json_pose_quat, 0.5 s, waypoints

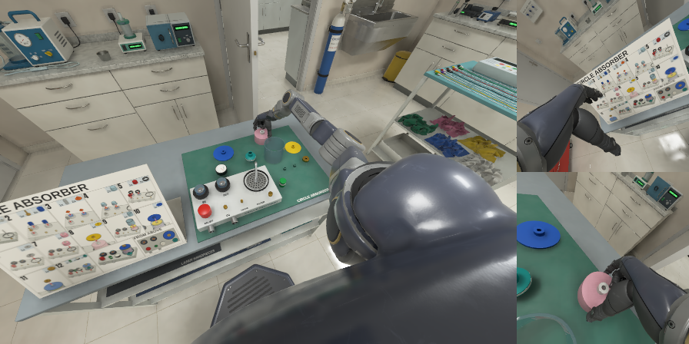R 658 -385 46, -5 16 -99, 95 31 0, 56, tips 15 -5 125, 15 89 124, 6 44 74, -10 40 66, -21 39 60. L 319 370 309, 0 0 -100, -100 0 0, 96, tips 15 12 123, 21 -106 124, 4 -106 125, -13 -107 122, -28 -104 102. Base. Head -30 54. Camera 97 -37 629, 51 -30 -81, -50 -86 0
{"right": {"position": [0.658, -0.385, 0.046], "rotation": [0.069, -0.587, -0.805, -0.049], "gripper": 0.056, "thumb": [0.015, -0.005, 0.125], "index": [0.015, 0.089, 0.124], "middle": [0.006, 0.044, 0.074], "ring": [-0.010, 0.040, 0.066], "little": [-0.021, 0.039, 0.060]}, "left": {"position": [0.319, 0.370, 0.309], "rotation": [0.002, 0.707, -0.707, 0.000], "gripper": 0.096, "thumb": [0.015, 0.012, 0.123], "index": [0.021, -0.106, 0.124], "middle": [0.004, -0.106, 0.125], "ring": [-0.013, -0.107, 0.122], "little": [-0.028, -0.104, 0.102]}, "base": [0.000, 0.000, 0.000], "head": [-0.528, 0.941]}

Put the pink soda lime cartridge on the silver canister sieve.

{"right": {"position": [0.657, -0.385, 0.052], "gripper": 0.036, "thumb": [0.015, 0.011, 0.126], "index": [0.016, 0.074, 0.125], "middle": [0.006, 0.044, 0.068], "ring": [-0.010, 0.040, 0.060], "little": [-0.021, 0.040, 0.054]}}
